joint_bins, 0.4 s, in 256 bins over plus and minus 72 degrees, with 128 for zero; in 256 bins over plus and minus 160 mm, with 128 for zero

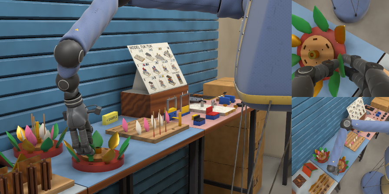R joints 98 -5 -123 84 -73 19 86, 689 115 72, -14 -25 -96, -3 97 -25, 1, tips 0 -13 176, 15 10 178, -15 11 177. Torso joints 808. Base. Camera 275 1370 503, 16 -97 -19, -99 -16 -1

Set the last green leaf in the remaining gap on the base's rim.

126 130 128 128 130 126 129 0 128 128 128 128 128 128 128 128 128 128 128 128 128
